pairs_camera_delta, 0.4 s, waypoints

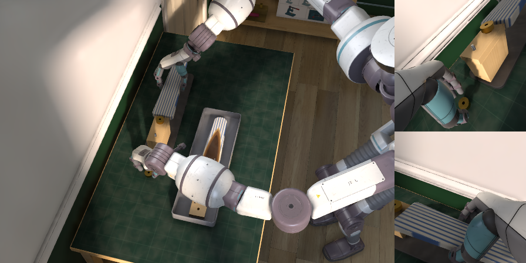R -108 -189 1834, -5 80 60, -98 -16 13, 63, tips 21 12 153, 30 96 154, 6 95 154. L -184 144 1689, 2 58 81, 74 53 -41, 40, tips 21 -28 153, 30 -88 155, 6 -88 154. Base. Camera 1503, -2 -58 -82

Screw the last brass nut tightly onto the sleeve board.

R: position x=+0 y=+1 z=+1 rotation rx=+0.0 ry=+0.1 rz=+0.0 grip=-15 thumb thumb_x=+2 thumb_y=+36 thumb_z=-6 index index_x=-1 index_y=-22 index_z=-4 middle middle_x=+0 middle_y=-12 middle_z=-3 | L: position x=+2 y=+7 z=+15 grip=-9 thumb thumb_x=+0 thumb_y=-4 thumb_z=+0 index index_x=+0 index_y=+6 index_z=-1 middle middle_x=+0 middle_y=+4 middle_z=+0 | base forward=+0 left=+0 turn_left=+0.0
